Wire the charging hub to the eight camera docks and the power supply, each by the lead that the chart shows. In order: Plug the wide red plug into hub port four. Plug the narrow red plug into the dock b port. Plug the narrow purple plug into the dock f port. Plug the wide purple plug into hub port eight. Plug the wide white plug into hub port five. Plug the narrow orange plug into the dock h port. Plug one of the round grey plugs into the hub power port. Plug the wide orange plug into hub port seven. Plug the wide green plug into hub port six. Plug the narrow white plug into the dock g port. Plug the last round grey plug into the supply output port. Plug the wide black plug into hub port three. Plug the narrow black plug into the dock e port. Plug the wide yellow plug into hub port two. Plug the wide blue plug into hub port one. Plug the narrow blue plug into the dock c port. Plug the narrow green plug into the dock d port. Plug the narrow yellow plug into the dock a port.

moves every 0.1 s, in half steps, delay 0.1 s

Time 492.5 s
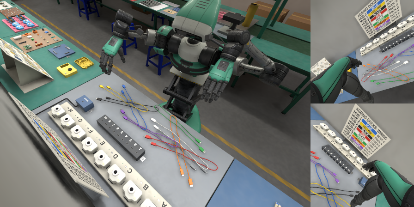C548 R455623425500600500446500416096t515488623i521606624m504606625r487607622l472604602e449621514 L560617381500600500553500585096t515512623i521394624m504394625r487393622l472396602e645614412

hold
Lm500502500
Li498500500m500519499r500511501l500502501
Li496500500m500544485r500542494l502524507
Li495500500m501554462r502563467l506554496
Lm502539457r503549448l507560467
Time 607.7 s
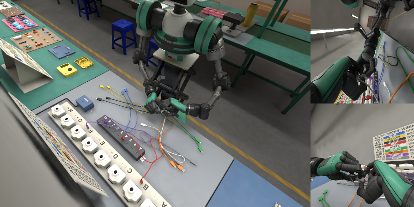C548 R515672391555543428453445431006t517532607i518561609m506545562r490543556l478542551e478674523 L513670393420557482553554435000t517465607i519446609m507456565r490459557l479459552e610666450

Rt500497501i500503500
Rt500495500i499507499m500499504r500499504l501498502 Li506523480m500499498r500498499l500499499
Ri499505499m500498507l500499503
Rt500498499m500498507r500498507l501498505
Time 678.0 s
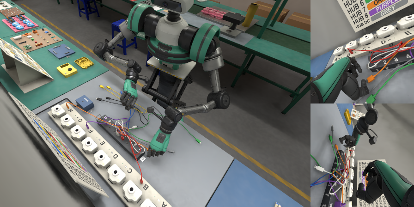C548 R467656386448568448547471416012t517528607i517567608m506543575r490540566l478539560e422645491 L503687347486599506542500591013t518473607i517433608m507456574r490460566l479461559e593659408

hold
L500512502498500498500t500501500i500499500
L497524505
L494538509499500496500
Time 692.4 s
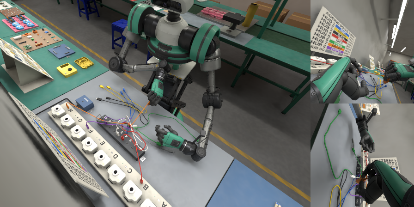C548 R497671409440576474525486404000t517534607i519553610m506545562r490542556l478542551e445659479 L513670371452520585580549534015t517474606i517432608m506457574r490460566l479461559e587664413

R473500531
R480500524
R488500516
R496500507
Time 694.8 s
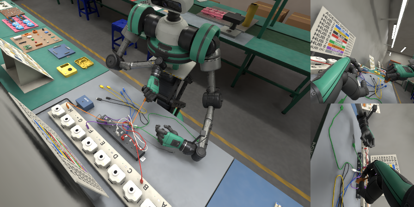C548 R492671414440576474524487404000t517534607i519553610m506545562r490542556l478542551e441659484 L513670371452520585580549534015t517474606i517432608m506457574r490460566l479461559e587664413

hold
hold
hold
hold
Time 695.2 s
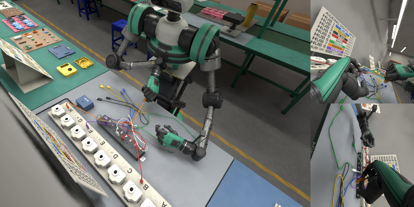C548 R492671414440576474524487404000t517534607i519553610m506545562r490542556l478542551e441659484 L513670371452520585580549534015t517474606i517432608m506457574r490460566l479461559e587664413

R487498493499506496500 L502496498497496495500
R473496482498514491500 L508494493492492490500t500497499i500503499m500500499r500500499
R453494463495526485500e496496501 L514490484486486479500t500500499i499500500m500500501r501500500
R436492447494538478500e497496495 L517486479482478470500t500500501i500500501m500500501r500500501
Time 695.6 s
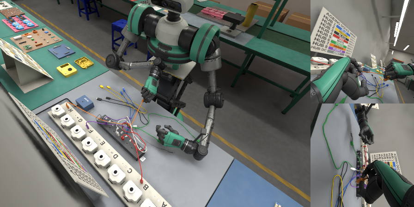C548 R489671412442578477518485403000t517534607i519553610m506545562r490542556l478542551e440659484 L514670370450525583581546535013t517473606i517434607m506457574r490460566l479461559e589664413

R418490433491546474500 L519484477477474462500t500501501i500499501r500500501
R411490428492550472500 L517486479476470460500
R409488427492550472500 L510490484476470458500
R409488427492550472500 L502496490476470458500
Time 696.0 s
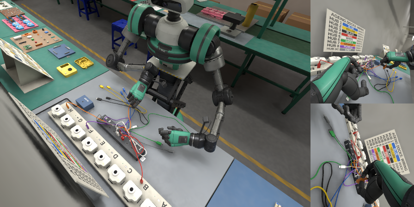C548 R473670399452587491483480403000t517534607i519553610m506545562r490542556l478542551e441659483 L517668365446550567584531545014t517473607i517433608m506457575r490460566l479461559e601660415

R411488430492550472500e513490468 L497502495475470456500e562460507
R414490433491548474500e512486462 L494504499475468456500
R420496436491546476500e514484462 L494504501474470458500
R427508439491542476500 L494504501474470458500
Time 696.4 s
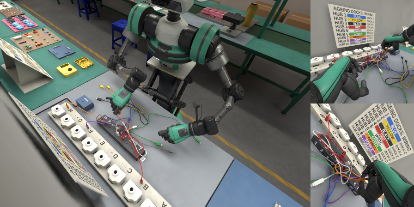C548 R456668386468595500448482416000t517534607i519553610m506545562r490542556l478542551e444657477 L517670364453576546580514558014t517474607i517433608m506457575r490460567l479461559e613653416

R439524450492536480500 L492502500474470458500
R455544464495528485500 L492506500474468458500
R472550476496520491500 L494504499474468458500e494482472
R483548486497512495500 L494504499474468458500
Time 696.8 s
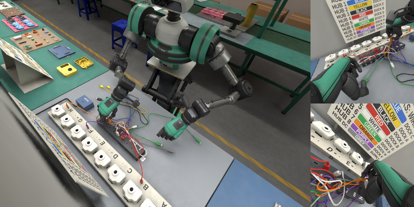C548 R445674377482598502428488431000t517534607i519553610m506545562r490542556l478542551e447656471 L516672363471593523569504572014t517474607i517433608m506457575r490460567l479461559e619644413

R493534492497506497500 L494502499476470460500
R498522498 L494502499477474464500
R500510500 L496500499481480473500
L498502500488486481500
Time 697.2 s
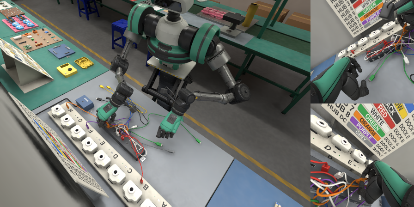C548 R444680375484599501425489435000t517534607i519553610m506545562r490542556l478542551e449657471 L516673362494600504555500584014t517474607i517433608m506457575r490460567l479461559e613645407

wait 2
L500500500
hold
R500498500
hold
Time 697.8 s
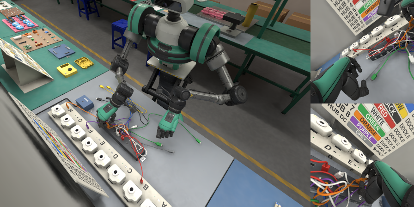C548 R444681375484599501425488434000t517534607i519553610m506545562r490542556l478542551e449657472 L516673362500600500551500586014t517474607i517433608m506457575r490460567l479461559e609646405

hold
R500498500
hold
R500498500
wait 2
R503502503500500502500
R507506506499500506500
R507508508499500506500
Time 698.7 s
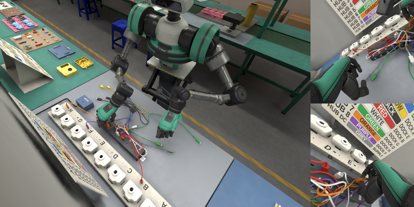C548 R444680375484599501425488435000t517534607i519553610m506545562r490542556l478542551e449657472 L516673362500600500551500586014t517474607i517433608m506457575r490460567l479461559e609646405

R507508508499500506500
R503510505499502504500
R502512502500506502500
R502512500500508500500
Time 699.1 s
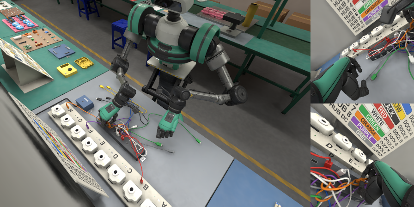C548 R445682377479598500425484435000t517534607i519553610m506545562r490542556l478542551e450658473 L516673362500600500551500586014t517474607i517433608m506457575r490460567l479461559e609646405

R502512500500506500500
R500512500500492500500
R498512500500480500500
R498512500500486498500
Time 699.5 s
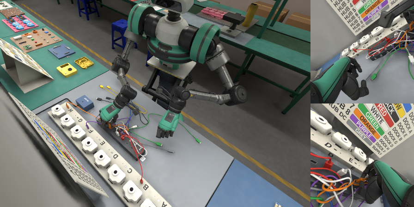C548 R445683377479598500425484436000t517534607i519553610m506545562r490542556l478542551e450658473 L516673362499600500551500586014t517474607i517433608m506457575r490460567l479461559e609646405

R498512500502502498500
R498512500502508500500
hold
hold
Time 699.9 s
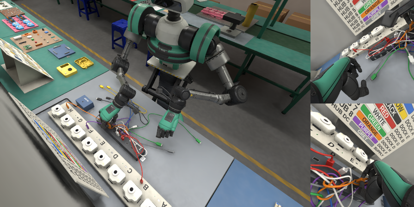C548 R445684376480598499427484434000t517534607i519553610m506545562r490542556l478542551e450659474 L516673362499600500551500586014t517474607i517433608m506457575r490460567l479461559e609646405

hold
hold
R498518502499500496500
R498524502497500493500
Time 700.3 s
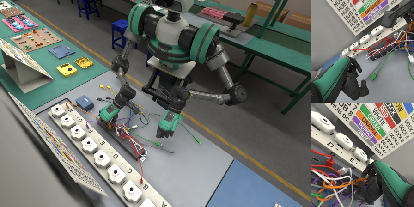C548 R445684376480598499427484434000t517534607i519553610m506545562r490542556l478542551e450659474 L516673362499600500551500586014t517474607i517433608m506457575r490460567l479461559e609646405

R498530502
R498534502
R498530500
R498530500
